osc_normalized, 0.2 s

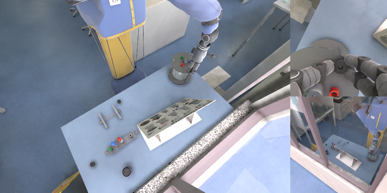R 673 207 193, 0 0 -100, 48 -88 0, 16, tips 0 -19 176, 15 20 177, -15 18 178. Base. Camera 962 -373 922, -35 24 -90, 55 83 0

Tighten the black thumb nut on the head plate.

[0.008, 0.004, 0.005, 0.001, 0.006, -0.623, 0.98, 0.000, 0.000, 0.000, 0.000, 0.000, 0.000, 0.000, 0.000, 0.000, 0.000, 0.000, 0.000]
